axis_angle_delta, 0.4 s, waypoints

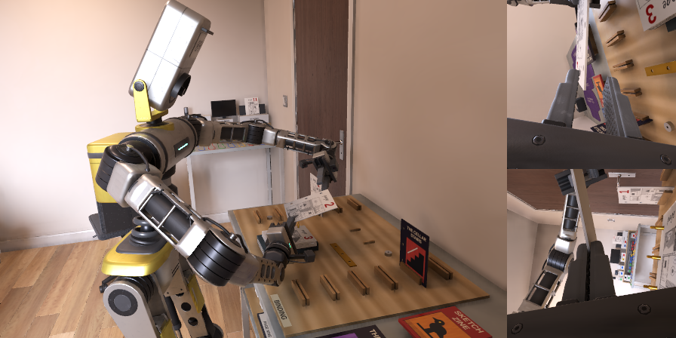R 397 71 146, 22 95 24, 27 18 -95, 1. L 493 238 204, -12 -92 -37, 40 29 -87, 26. Base. Camera 458 -946 604, -16 95 -27, 99 15 -5

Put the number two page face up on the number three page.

right position: -3.9 1.1 -2.0; rotation: -0.80 0.51 0.32 16.9; gripper: 0.0
left position: -3.5 0.4 -2.2; rotation: 0.69 -0.51 -0.51 22.0
base: 0.0 0.0 0.0
